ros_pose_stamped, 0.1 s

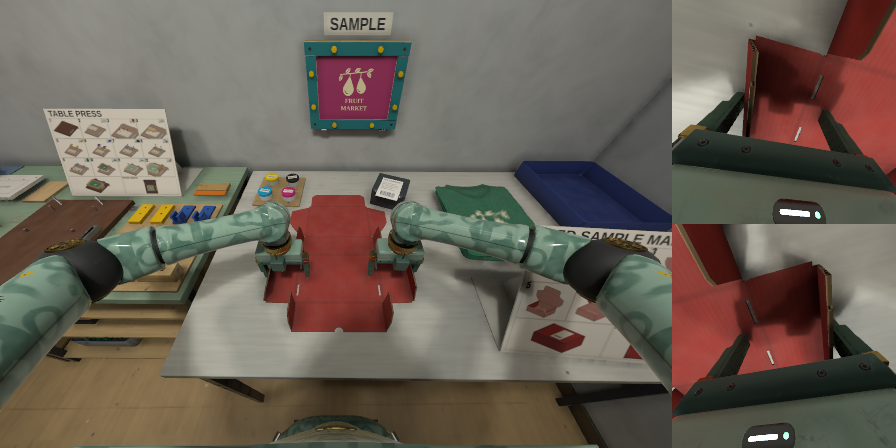R 482 -155 820, 0 3 -100, -1 -100 -3, 104. L 482 138 818, 0 -1 -100, 0 -100 1, 104. Base. Head 0 47. Camera 146 0 1375, 68 0 -73, 0 -100 0
right_pose: {position: {x: 0.4824, y: -0.1552, z: 0.8200}, orientation: {x: -1.000, y: 0.007, z: 0.000, w: 0.015}}
right_gripper: {position: 0.1037}
left_pose: {position: {x: 0.4823, y: 0.1382, z: 0.8175}, orientation: {x: 1.000, y: 0.002, z: 0.000, w: 0.005}}
left_gripper: {position: 0.1036}
base: {forward: 0.0000, left: 0.0000, turn_left: 0.000}
head: {pan: -0.002, tilt: 0.816}

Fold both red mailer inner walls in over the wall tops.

right_pose: {position: {x: 0.4809, y: -0.1445, z: 0.8315}, orientation: {x: -1.000, y: 0.006, z: 0.000, w: 0.028}}
right_gripper: {position: 0.1001}
left_pose: {position: {x: 0.4807, y: 0.1275, z: 0.8301}, orientation: {x: 1.000, y: -0.002, z: 0.000, w: 0.018}}
left_gripper: {position: 0.1000}
head: {pan: -0.003, tilt: 0.815}
